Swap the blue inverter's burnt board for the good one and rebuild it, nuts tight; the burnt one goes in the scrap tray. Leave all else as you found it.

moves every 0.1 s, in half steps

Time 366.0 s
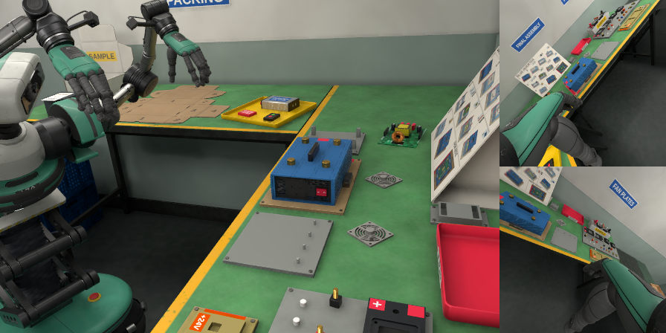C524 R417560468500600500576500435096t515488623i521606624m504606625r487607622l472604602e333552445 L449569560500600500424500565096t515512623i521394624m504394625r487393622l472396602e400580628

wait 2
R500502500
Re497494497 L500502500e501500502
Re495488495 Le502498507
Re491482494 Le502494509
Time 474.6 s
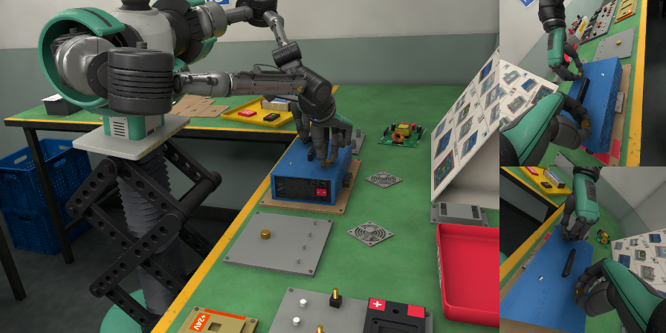C524 R537601475500600499545501589008t516534624i524557625m505557625r490540559l479540554e459534409 L528601514500600500453500588008t516465624i525441625m506442625r490459558l479460553e510529617

R501498502502406501500r500501497l500501498 L498500499500406500500r500499498l500499498
R501498502500396500500 L499500498501398498500
R501498502500388500500e573520574 L499500498501388498500
R501498502499384502500t500523491r500501499l500501498 L501498498501384498500r500499499
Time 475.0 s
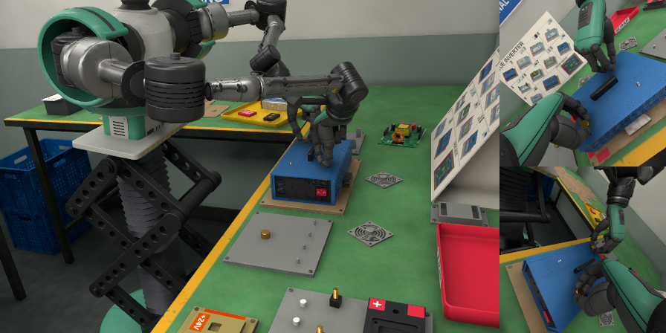C524 R537601475501600500475500597008t517534624i524557625m505557625r490541557l478541552e469541418 L528601514500600500407500536008t515465624i525441625m506442625r490458556l478459551e516532608

R501498502499382502500 L501500498500382500500
R499498504498380501500e570498610 L501500498500382500500e540526382
R499498504498380501500m501491496r500501499 L501500498500380500500e530506382
R499498504498396501500 L501498498502396501500e520480398
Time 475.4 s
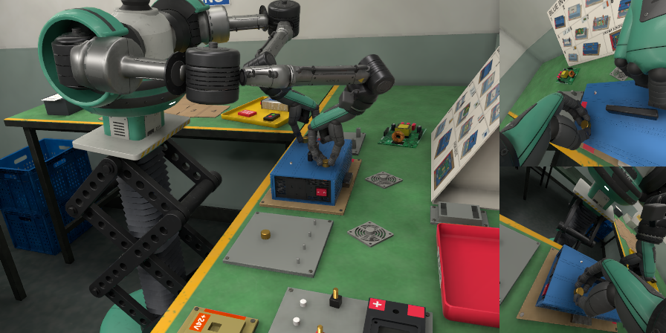C524 R537601476501600501413500549008t517534624i525557625m506557625r490542556l478542551e482541439 L528602513500600499410499457008t514465624i525441625m506442625r490458556l478459551e525535587

R499498504498418501500 L501498498502418501500e509466420
R499498502498448501500 L501498498502448501500e503472449
R499498502498476501500 L500498500502476501500
hold
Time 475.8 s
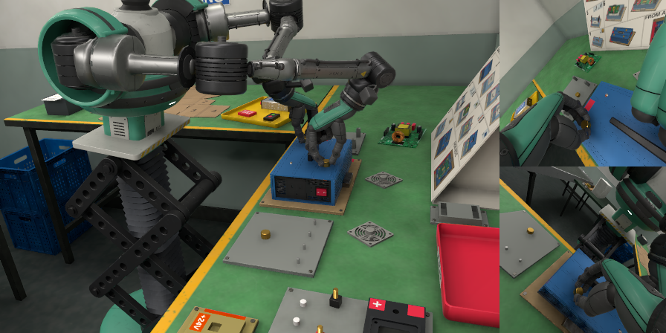C524 R537601476500600501402500521008t517534624i525557625m506557625r490542556l478542551e486540448 L528602513500600500427500432008t514465624i525442625m506441625r490458556l478459551e526530576

hold
Rt499516494i497491497m500493497 Lt502484494i498508497m500508496
Rt500505499i499498499m500498499 Lt501495499i499502499m500503499e499486496
Rt500499500i500501500m500501500 L500498500500502500500t500501500i500499500m500499500
R498498501498504499500t500499500m500501500 L500498500500506500500t500501500i500499500m500499500e499480498
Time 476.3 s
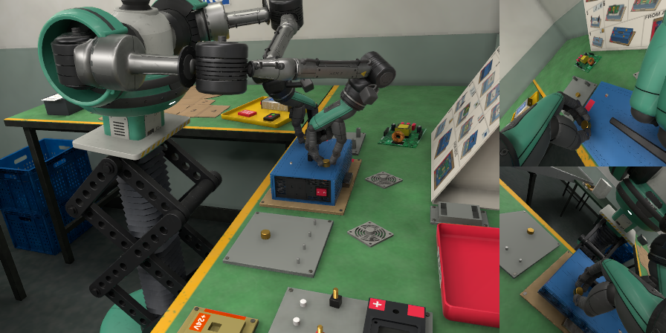C524 R537601476500600501402500521011t517533624i525559626m507559626r490542556l478542551e486540448 L528601513500600500427500432011t514467624i524440625m505441625r490458556l478459551e526529575

R498500501498520499500t500498500i500501500m500501500 L500500500500518500500t500501500i500499500m500498500e498480506
R499498502498538499500t499498500i500502500m500502500 L499500502502538501500t500502500i500498500m500498500
R499500502498570499500t499494500i500508500m500507500r500499502l500499501 L499498502500570500500t500506500i500494500m500493500r500501502l500501501
R500500500498598499500t498493500i500509500m500507500r500499504l500498504e464506418 L499500502499598502500t501507500m500493500r500501504
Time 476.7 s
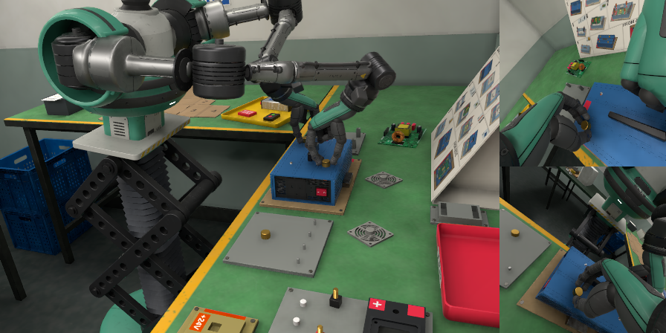C524 R537601476501600500411501545018t517529624i525562626m507562625r490542556l478542551e484541443 L529602513500600500411500454018t514470624i525437625m505437625r490458556l478459551e525525580

R499498498500614500500t499497500i499507500l501497504 L499498502500614500500t501504500i499496500m501495500l501502505
R499498498502618501500t499500500i499502500m500504500r500499506l501499505e434500391 L498498501502618501500i499498500r500501506
R499498498502618499500i499499500 L497500503502618501500
R499500498501618498500m500501500r500499505l500500503e424488407 L499500504500616500500r500501505l500500502
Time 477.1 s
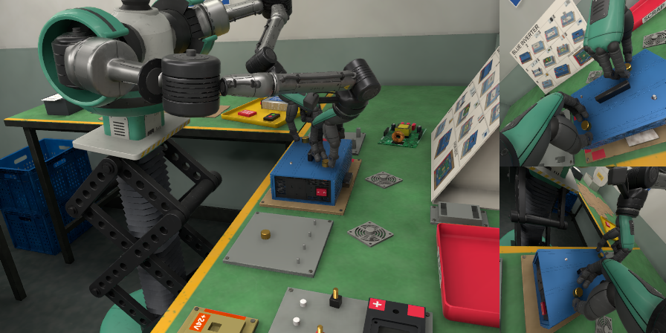C524 R537601476500600499470501595027t515526624i524568626m507568625r490540563l479539557e472541422 L528602514499600501405499531027t515474624i524433625m506432625r490460563l479461556e519522600

R498498499501612498500r500500502 L499498502498610499500r500500502l500500502
R498498499502604499500r500500502l500500502e436470439 L499498502499604502500r500500502
R498500499502590499500 L501500502499592502500l500500502
R501500498501576498500e469450475 L504498501498576501500e486474513
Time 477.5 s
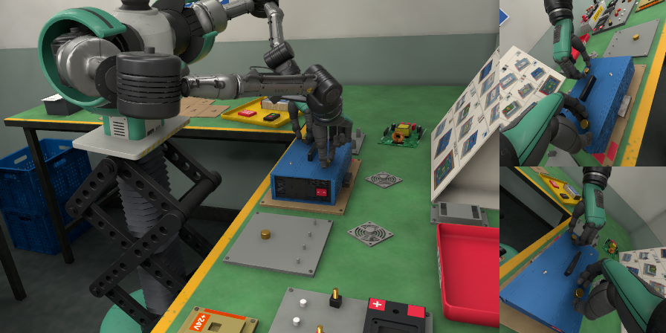C524 R537601476500600499541501591027t515526624i524567626m507568625r490540566l478539559e460536410 L528602514500600502449498586027t515474624i524433625m506432625r490460566l479461558e512521614

R500500500501568498500 L504498499498566501500
R500500500500564500500 L504498501500564500500e501498498
R498500501500566500500e494478498 L504500501500566500500e505540505
R498500501500568500500 L502500501500568500500e509564505
